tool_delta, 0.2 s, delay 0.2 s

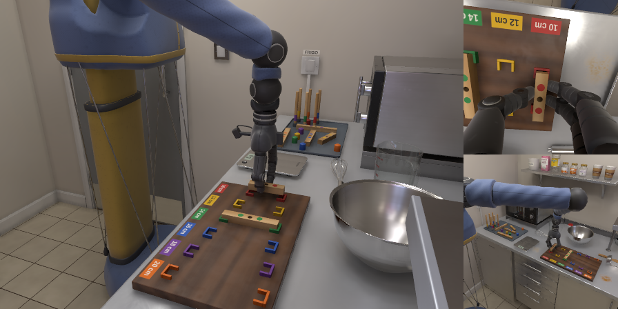R 87 436 862, 1 100 3, 32 -3 95, 17, tips 0 -21 176, 15 19 178, -15 18 178. Base. Camera 498, 0 38 93, 100 0 0

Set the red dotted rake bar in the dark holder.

R500501501501500499485t500511496i500490497m500491497 B500500500
